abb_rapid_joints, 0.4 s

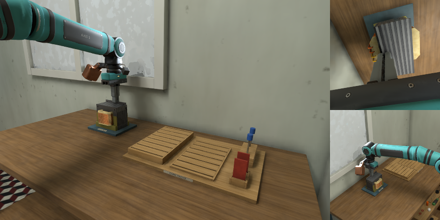R joints 14 19 79 0 82 -81, 822 -194 130, 0 0 -100, -92 40 0, 3. Camera -12 -509 324, 96 10 -27, 11 -99 1
MoveAbsJ [14.3,18.7,79.3,0.0,82.0,-80.8], vmax, fine, tool0;
g_MoveTo 3.0;

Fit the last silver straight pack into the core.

MoveAbsJ [14.3,18.7,79.5,0.1,81.7,-80.8], vmax, fine, tool0;
g_MoveTo 0.0;
